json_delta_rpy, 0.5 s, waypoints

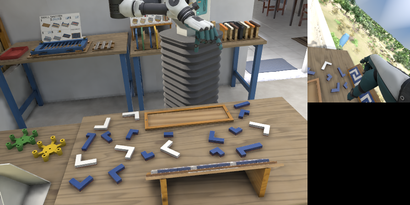R 486 -367 1204, 28 1 -96, 94 20 27, 72, tips 15 -12 123, 15 106 124, 6 44 74, -10 40 67, -21 39 60. Base. Camera 1148 -1052 1536, -73 45 -52, 56 82 -8

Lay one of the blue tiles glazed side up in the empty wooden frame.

{"arm": {"position": {"x": 14.6, "y": -7.4, "z": -151.6}, "rotation": {"roll": -0.5, "pitch": 0.4, "yaw": 3.6}, "thumb": {"thumb_x": -0.2, "thumb_y": 0.3, "thumb_z": 0.1}, "index": {"index_x": 0.3, "index_y": 0.1, "index_z": 0.5}, "middle": {"middle_x": 0.0, "middle_y": 0.0, "middle_z": -0.1}, "ring": {"ring_x": -0.1, "ring_y": 0.1, "ring_z": 0.2}, "little": {"little_x": -0.5, "little_y": -0.1, "little_z": -0.1}}}
